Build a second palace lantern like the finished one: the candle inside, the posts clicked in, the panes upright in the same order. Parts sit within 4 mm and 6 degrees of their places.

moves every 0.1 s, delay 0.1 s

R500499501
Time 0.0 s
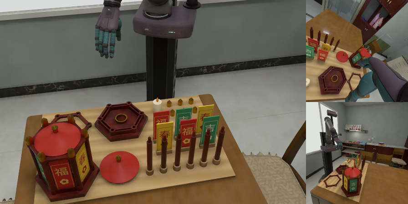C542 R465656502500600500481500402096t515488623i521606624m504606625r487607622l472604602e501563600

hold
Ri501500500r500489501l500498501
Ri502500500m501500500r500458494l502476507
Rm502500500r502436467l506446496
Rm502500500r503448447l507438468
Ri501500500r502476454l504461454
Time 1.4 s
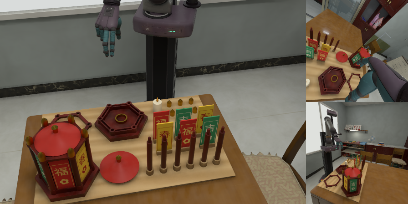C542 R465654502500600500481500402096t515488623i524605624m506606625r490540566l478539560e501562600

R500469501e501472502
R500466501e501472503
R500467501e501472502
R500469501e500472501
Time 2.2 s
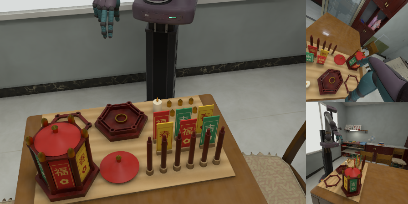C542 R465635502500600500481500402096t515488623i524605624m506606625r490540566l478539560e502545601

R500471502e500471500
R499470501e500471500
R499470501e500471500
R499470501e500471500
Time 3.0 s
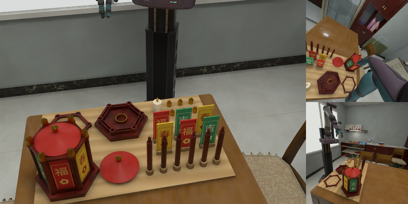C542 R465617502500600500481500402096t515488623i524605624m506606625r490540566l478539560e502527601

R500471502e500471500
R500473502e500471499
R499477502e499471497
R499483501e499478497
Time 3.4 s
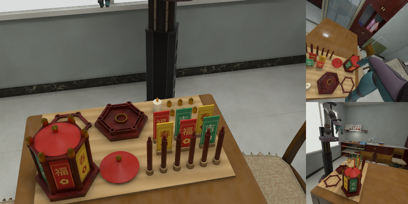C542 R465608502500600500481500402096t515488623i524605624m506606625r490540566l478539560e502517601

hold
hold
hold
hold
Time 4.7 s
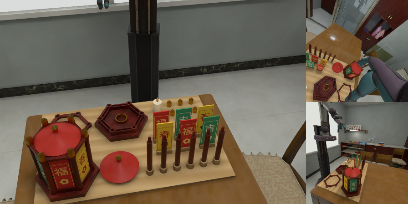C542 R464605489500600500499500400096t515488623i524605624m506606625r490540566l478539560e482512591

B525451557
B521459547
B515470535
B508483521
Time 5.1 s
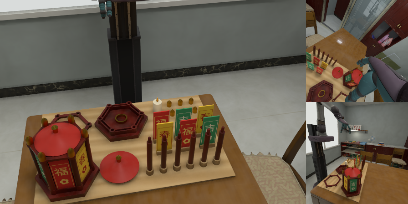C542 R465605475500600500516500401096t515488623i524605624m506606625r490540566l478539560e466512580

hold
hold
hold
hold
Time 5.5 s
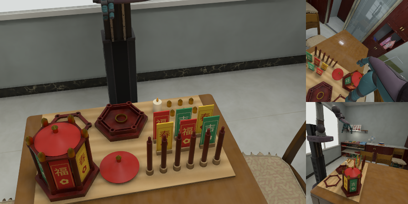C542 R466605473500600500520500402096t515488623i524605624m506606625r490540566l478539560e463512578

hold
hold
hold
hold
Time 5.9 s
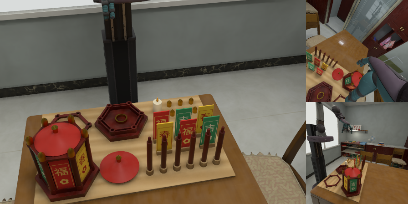C542 R466605473500600500520500402096t515488623i524605624m506606625r490540566l478539560e463512578

R504511505t500503501i500496501m500496500
R508524509t500512501i500485501m500488500
R514541514m500488500
R518554518t500513500i500489500m500488500
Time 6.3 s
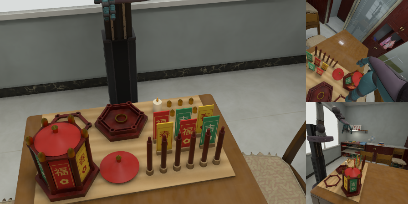C542 R467608474500600500520500402094t515491624i524600626m506602625r490540566l478539560e463512577

R520563521t500511500i500490500m500488500
R521567522t500506500i500495500m500489500
R520568522t500507500i500496500m500495500
R519567522500501500500t500506500i500499500m500498500e465517450
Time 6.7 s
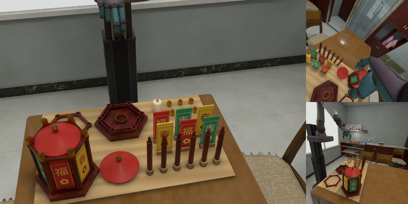C542 R474626479500600500520500402064t515506624i524585626m506586625r490540566l478539560e463513570

R520566522t500503500i500498500m500499500e460524442
R522565522t500511500i500494500m500493499r500501499l501500499e462532436
R524566522t499500500i500499500m500499500r500501500l501500500
R524567522t500499500
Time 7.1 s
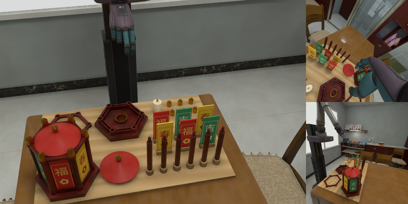C542 R480648486499600501519501402055t515512624i524582626m506583625r490540566l479539559e452520552

R524567522
R523568523
R523568523e500573432
R522568523499501500500e506578438
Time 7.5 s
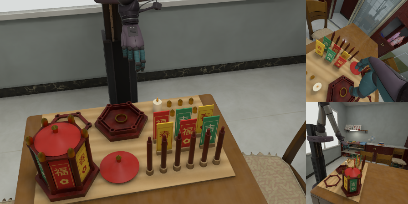C542 R487669493500600500519500402056t515511624i524583626m506583625r490541566l479539560e446537529

R522568522e512582445
R522568523e517584453
R522568522e520583461
R522567522
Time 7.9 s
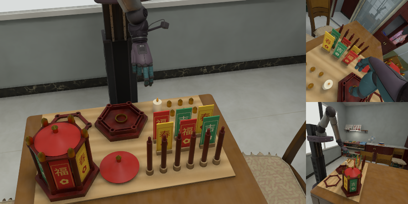C542 R495691499500600500518500402056t515511624i524583626m506583625r490541566l479539560e449562511

R519558520
R515547517
R509530511
R504516506
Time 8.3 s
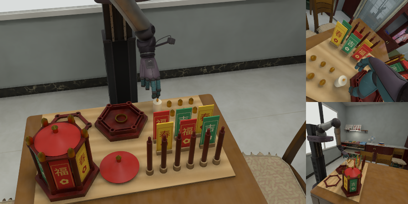C542 R501711505500600500518500402056t515511624i524583626m506583625r490541566l479539560e456585502

hold
hold
hold
hold
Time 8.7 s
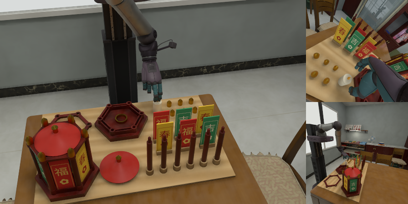C542 R502715507500600500518500402056t515511624i524583626m506583625r490541566l479539560e458590502

hold
hold
R499498501
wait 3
R503506502t500505500i500496500m500495500
R506513503500499500500i500495500
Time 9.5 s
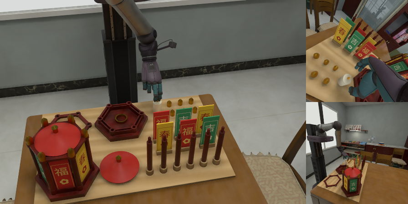C542 R502714507500600500518500402056t515511624i524583626m506583625r490541566l479539560e458589502

R506526503t500505500m500495500e506528498
R504534502t500504500i500495500m500495500
R501537502t500504500i500494500m500495500
R500532501t500504500m500495500
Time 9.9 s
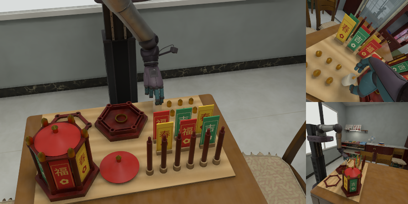C542 R504722507500600500519500402044t515517624i524577626m506576625r490541566l479539560e460596501

R499521501t500504500i500494500m500495500
R499511501t500504500i500494500m500495500
Rt500504500i500494500m500495500
Rt500499500i500499500m500495500
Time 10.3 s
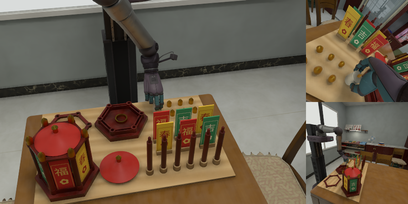C542 R504729507500600500519500402034t515521625i524570626m506570625r490541566l479539560e461604501

Rt500503499i500497499m500499499
Rt501510498i499494498m500497498r500500498l500500498
Rt501517497i499492498m500495498r500500497l500500497
R500498501t501513498i499494499m500496499
R499489500m500496499r500500497l501500497
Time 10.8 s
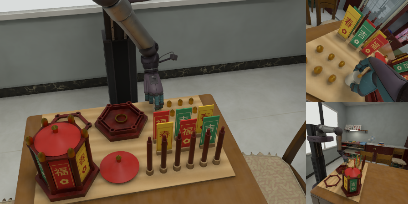C542 R504729507500600500519500402031t515522624i524569625m506569625r490540564l479539557e461604501

R498477499i499493498m500495498r500500497
R489464496l501501498e484464500
R478457491r500500497l500500498
R462464484
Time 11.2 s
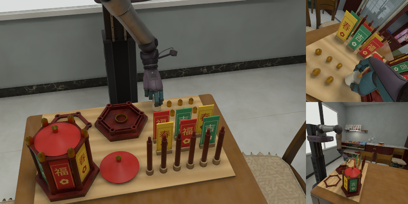C542 R503722506500600500519500402031t515522624i524569625m506568625r490540561l479540555e460599501

R450475478t501514497i499492499m500495499r500501497l500500498
R441488475t501516496i499492498m500494498l500501498
R438495474t501517496i499491498m500493498r500501498e448479513
R437498473l500501499
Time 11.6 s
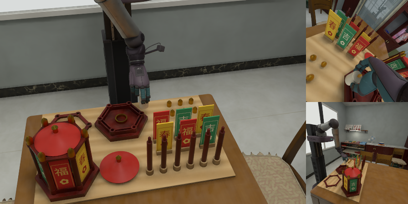C542 R488715499500600500519500402031t515523624i524569625m506569625r490541558l479540552e448586503

R440500474r499501499l500501499
R451506479
R465510485
R480510492t502517496r500501499l500501499
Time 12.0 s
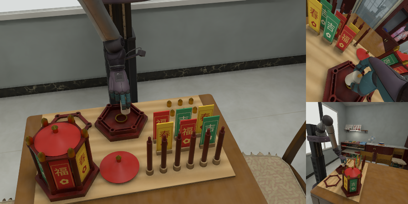C542 R470715491500600500519500402031t515523624i524569625m506569625r490542557l478541551e433582508

hold
R497502500500500500500
hold
hold
R500499501
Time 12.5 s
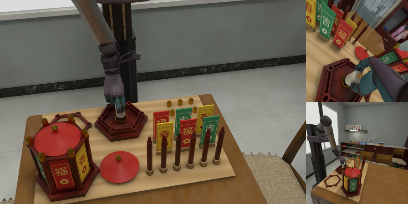C542 R467718490500600500519500402031t515523624i524569625m506569625r490543556l478542551e430583509

hold
hold
R501499501
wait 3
R500503500501500499500
R500507500
R500512499501500499500
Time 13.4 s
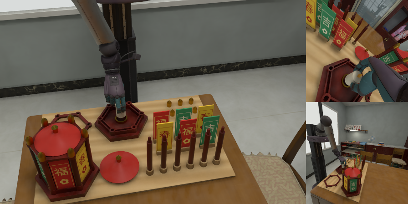C542 R467718490500600501519500402031t515523624i524569625m506569625r490543556l478542551e430583509

R500514500
R500515500
R500515501
R500511501
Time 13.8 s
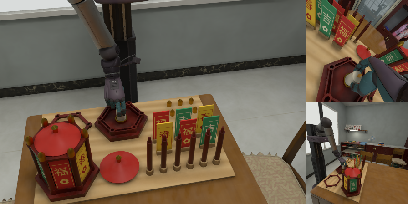C542 R467723489501600501519501402031t515523624i524569625m506569625r490543556l478542551e429587508

hold
hold
hold
Rt502513497i499493498m500495498
R500500501t501504499i500498499m500498499
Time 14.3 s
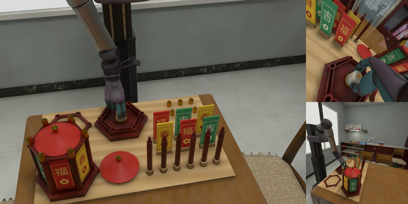C542 R467725489501600501519501402032t515522624i524569625m506568625r490543556l478542551e430590508

R500499501t500499500i500501500m500501500
R500496501t500497500i500503500m500503500
R500487501t500496500i500504500m500505500
R500474500e497475505
R500456499t500499500i500503500r500499502l500499501
R502444495r500499504l500498504
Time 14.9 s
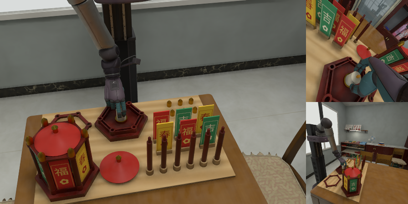C542 R467722489501600501519501402039t515518624i524573625m506573625r490543556l478542551e430587508

R509444481l501497504
R518453465m500501501r500499506l501499505
R525465451
R529473442r500499505l500500502
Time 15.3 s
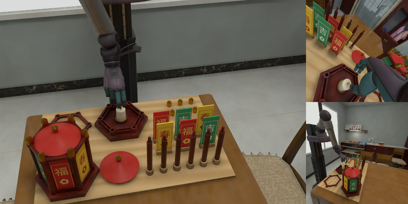C542 R469705485501600501519501402041t515518624i524574625m506574625r490541560l478539555e433570511

R530477439r500499503l500500502
R531479438499500500500r500500502
R531480437r500500501
R530480438l501500501
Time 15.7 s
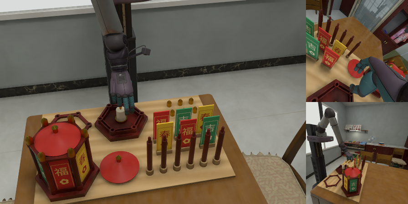C542 R478698466501600501519501402041t515518624i524574625m506575626r490540565l478539558e446563510

R530480437
R530480437l500500501
R530480438499500501500
R530482441
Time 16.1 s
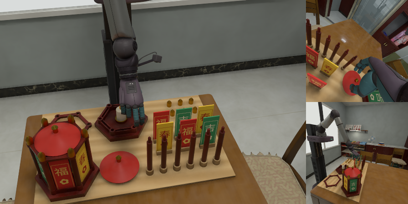C542 R488692445501600501519501402041t515518624i524574625m506575626r490540566l479539559e462562509

R525490453
R518500467
R509504483
R503504493
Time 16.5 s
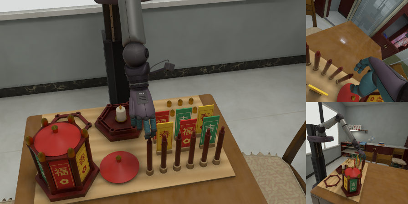C542 R497688429500600501519501402041t515518624i524574625m506575626r490540566l478540559e477567509

hold
hold
hold
hold
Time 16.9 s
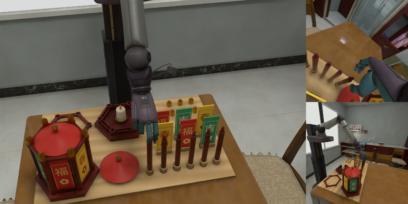C542 R498690427500600500519500402041t515518624i524574625m506575626r490540566l478540559e479569508

hold
R498499501
R497499501
hold
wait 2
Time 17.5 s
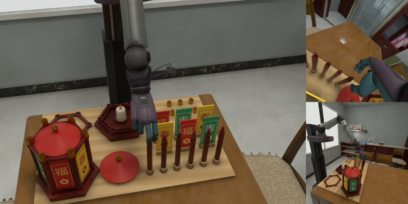C542 R497690427500600500519500402041t515518624i524574625m506575626r490540566l478540559e479569508

hold
R499509501t500505500i500495500m500495500
R499519501
R499532501t500505500m500494500
R499541500t500504500i499496500m500494500
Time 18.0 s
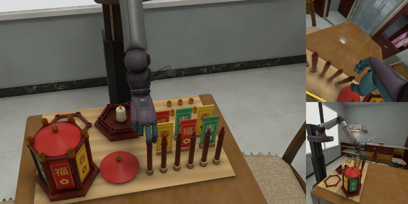C542 R497693427500600500519500402033t515522624i524570625m506571626r490540566l478540559e478571508

R499546500t500504500i500496500m500495500
R499548500499499499500t500504500i500496500m500494500
R499542501t500504500i500496500m500494500
R499534501t500504500i500496500m500494500
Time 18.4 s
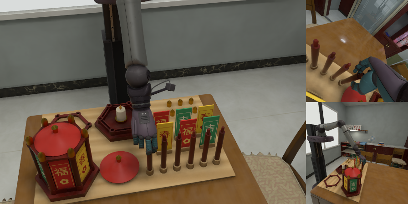C542 R497707427500600500520500402023t515527624i524566625m506564626r490540566l478540559e477582504

R499521501t500504500i500496500m500494500
Rt500504500i500495500m500494500
Rt500504500i500495500m500494500
R499498501t499500500i500495500m500494499
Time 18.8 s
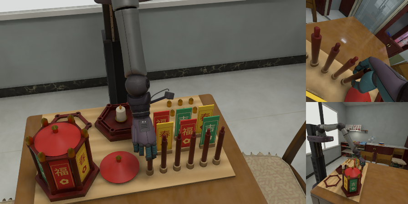C542 R497715427500600500520500402013t515530625i524561625m506557626r490540566l478540559e475591503

R499487501t500504499i499499500m500498499
R497475503t500509498i499498499m500498498r500500498l501500499
R484468511t501515495i499498498m500497497r500500497l501500497
R468470522t501513496i499496498
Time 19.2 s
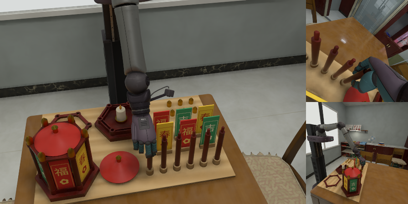C542 R497710427501600500520500402012t515531625i524560626m506556626r490540565l479540559e474588503

R452478533i499493498m500493497r500500497
R444486539r500500497l501501498
R441491543l501501498e424481510
R441493546500500500500r500500497l500501498e423485515
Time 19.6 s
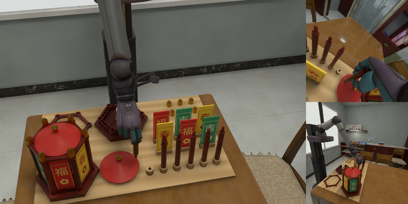C542 R482704436500600499520499402010t516532624i524560625m507556625r490540561l479540555e460577504

R444494550
R448494554r500501497l500500498
R455494560
R462494565r500501498l500501498
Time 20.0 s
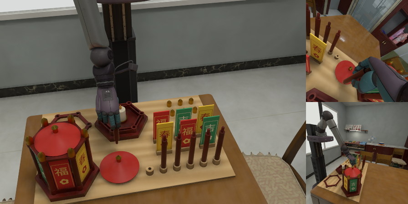C542 R465702452500600499520499402010t516532624i524560625m507555625r490540558l479541553e436572509

R471494569
R479495572r499501499e457492528
R487495574
R492495576
